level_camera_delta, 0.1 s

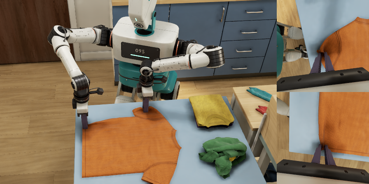R -234 1203 1129, 0 100 -1, 12 -1 -99, 14. L 56 1203 1246, 0 100 1, 11 1 -99, 14. Base. Camera 2037, 1 66 75, 100 -2 0

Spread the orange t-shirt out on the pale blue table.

R500502496501500500493 L501502496499500500493 B500500500
